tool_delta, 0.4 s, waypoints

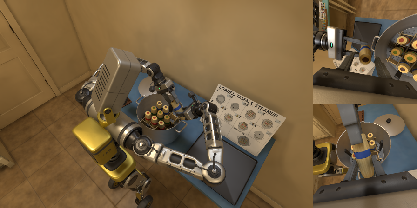R 123 822 623, -53 71 47, 66 0 75, 41. L 82 778 659, 53 70 -47, -53 71 46, 60. Base. Camera 1109, -1 77 64, 100 2 0

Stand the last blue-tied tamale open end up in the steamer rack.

R500500500500500500497 L501501520499499501500 B500500500
